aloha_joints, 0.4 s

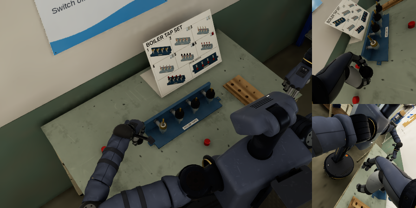R joints 148 96 -109 125 -32 109 124, 230 -330 1092, 0 0 -100, -34 94 0, 53, tips 15 13 124, 24 81 125, 6 81 125, -10 40 66, -22 39 60. L joints 105 87 -109 130 87 -50 1, 413 277 913, 0 1 -100, -74 67 1, 34, tips 15 -21 124, 24 -71 125, 6 -70 125, -10 -41 57, -22 -41 52. Torso joints 623. Base. Camera -253 512 2139, 53 -25 -81, -43 -90 0
[1.839, 1.516, -1.901, 2.273, 1.522, -0.878, 0.024, 0.36, 0.015, -0.021, 0.124, 0.024, -0.071, 0.125, 0.006, -0.070, 0.125, -0.010, -0.041, 0.057, -0.022, -0.041, 0.052, 2.585, 1.684, -1.899, 2.179, -0.562, 1.896, 2.157, 0.56, 0.015, 0.013, 0.124, 0.024, 0.081, 0.125, 0.006, 0.081, 0.125, -0.010, 0.040, 0.066, -0.022, 0.039, 0.060, 0.623, 0.000, 0.000, 0.000]

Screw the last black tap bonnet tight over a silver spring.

[1.952, 1.285, -1.927, 2.451, 1.076, -1.171, 1.115, 0.20, 0.017, -0.047, 0.117, 0.023, -0.056, 0.122, 0.006, -0.058, 0.121, -0.010, -0.042, 0.057, -0.021, -0.041, 0.051, 2.584, 1.684, -1.900, 2.178, -0.563, 1.896, 2.156, 0.56, 0.015, 0.013, 0.124, 0.024, 0.081, 0.125, 0.006, 0.081, 0.125, -0.010, 0.040, 0.066, -0.021, 0.039, 0.060, 0.623, 0.000, 0.000, 0.000]
